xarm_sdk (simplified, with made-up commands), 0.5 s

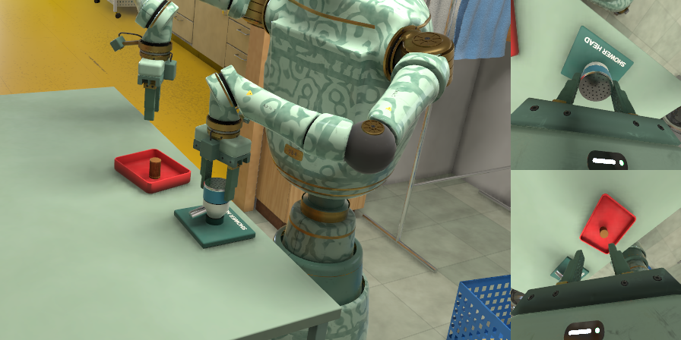R 441 -165 175, 1 0 -100, -71 -71 -1, 46. L 439 70 91, 1 0 -100, -12 99 0, 54. Camera 1251 981 722, -64 -64 -43, -74 67 11
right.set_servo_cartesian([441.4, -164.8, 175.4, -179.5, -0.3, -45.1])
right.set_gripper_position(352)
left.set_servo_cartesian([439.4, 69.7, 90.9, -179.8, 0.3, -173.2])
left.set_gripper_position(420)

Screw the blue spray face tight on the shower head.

right.set_servo_cartesian([441.6, -165.0, 175.2, -179.6, -0.3, -45.1])
left.set_servo_cartesian([439.1, 69.4, 89.5, -179.7, -0.7, -235.7])
left.set_gripper_position(344)
